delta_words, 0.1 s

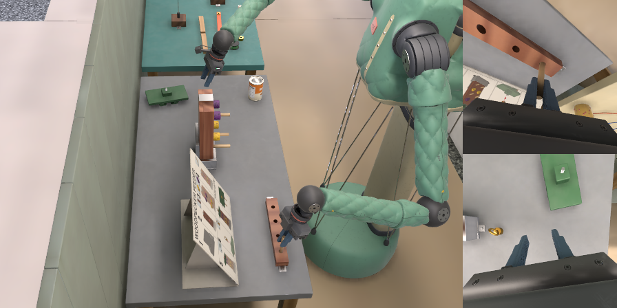R -57 1383 1785, -35 93 -11, -30 0 95, 46. L 235 1437 982, -34 93 -15, 42 0 -91, 11. Camera 1527, 3 72 69, 100 -4 0

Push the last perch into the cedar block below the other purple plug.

R right 0 tipaway 0 L up 4 tipaway 0 close 11
